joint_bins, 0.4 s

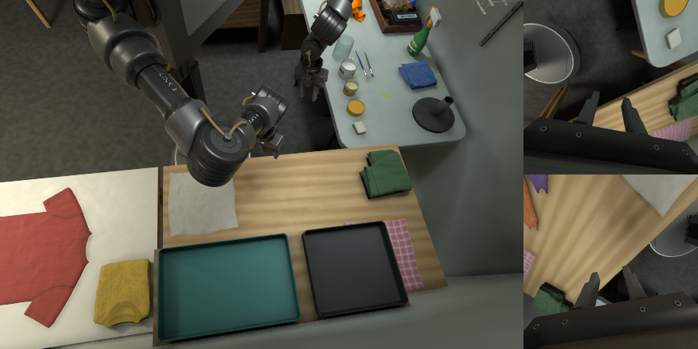R joints 85 23 -115 117 -63 -27 91, 440 -140 981, 17 8 -98, -98 1 -17, 41. L joints 79 26 -107 117 -69 -28 88, 440 152 981, 17 -9 -98, 99 1 17, 40. Torso joints 915. Base. Camera 608 -549 1831, -16 35 -92, 85 52 5

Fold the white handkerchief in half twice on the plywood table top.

128 128 128 125 129 130 124 95 127 129 129 124 130 130 123 93 128 128 128 101
